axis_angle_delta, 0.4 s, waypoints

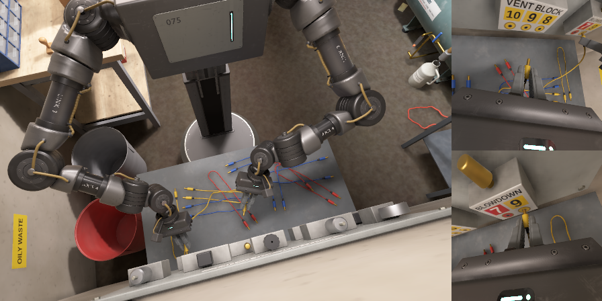R 616 -205 154, 70 15 -70, -1 -98 -21, 10. L 539 22 180, 54 -40 -74, -33 -91 25, 10. Base. Camera 649 -33 1078, -33 4 -94, 22 97 -4

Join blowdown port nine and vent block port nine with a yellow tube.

right position: 2.2 -0.1 0.0; rotation: -0.11 -0.92 -0.37 1.2; gripper: 0.0
left position: 0.0 0.0 0.0; gripper: 0.0
base: 0.0 0.0 0.0
